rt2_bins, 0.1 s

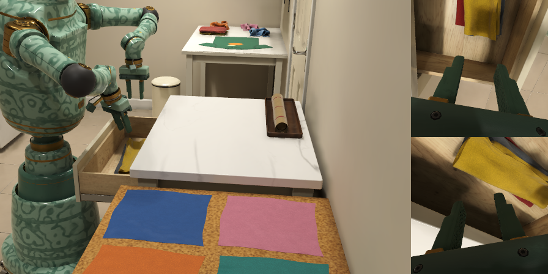R 347 -101 845, 23 22 -95, -80 60 -5, 36. L 326 151 885, 2 0 -100, -100 2 -2, 38. Base. Camera 791 -1621 1461, -9 92 -38, 99 11 2

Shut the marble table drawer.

0 129 126 128 135 126 117 171 128 131 131 128 128 129 160 128 128 128
